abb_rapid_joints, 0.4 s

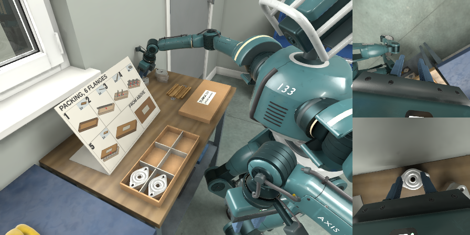R joints 58 80 -65 67 78 -60 26, 466 -668 48, 32 -22 -92, -59 -81 -1, 48. L joints 90 79 -73 133 102 -102 -34, 310 298 180, 0 0 -100, 100 0 0, 36. Torso joints 256. Base. Camera 515 497 679, -16 -76 -63, -98 21 0
T_ROB_R: MoveAbsJ [57.7,79.8,-65.1,67.0,78.4,-60.1,25.6], vmax, fine, tool0;
T_ROB_R: g_MoveTo 47.6;
T_ROB_L: MoveAbsJ [89.7,78.6,-73.2,133.0,101.7,-102.1,-34.4], vmax, fine, tool0;
T_ROB_L: g_MoveTo 36.3;
Set_torso [256.4];
Set_base [0.0,0.0,0.0];

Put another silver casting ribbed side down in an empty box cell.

T_ROB_R: MoveAbsJ [54.4,80.9,-66.2,69.6,78.7,-56.5,28.1], vmax, fine, tool0;
T_ROB_L: MoveAbsJ [89.8,78.4,-73.2,133.0,101.7,-102.2,-34.3], vmax, fine, tool0;
